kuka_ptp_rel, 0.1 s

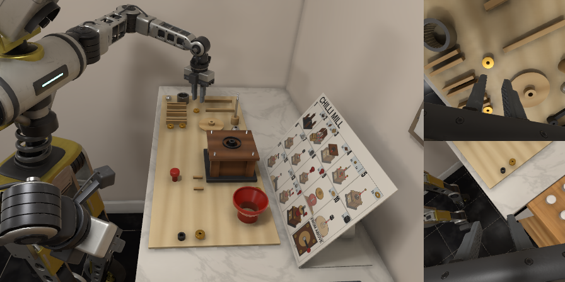R joints 110 78 -104 108 -59 77 -57, 397 -282 220, 5 50 -86, 100 -9 0, 42. L joints 83 96 -94 102 -92 79 78, 322 510 88, 1 0 -100, 95 -32 1, 26. Torso joints 479. Camera 647 -587 706, -19 79 -58, 96 27 6

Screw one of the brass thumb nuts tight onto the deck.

R: PTP_REL {A1 -0.08, A2 0.02, A3 -0.04, A4 0.01, A5 -0.04, A6 -0.09, A7 -0.06}
L: PTP_REL {A1 -0.45, A2 -0.09, A3 -0.35, A4 -0.72, A5 0.04, A6 -0.42, A7 1.30}
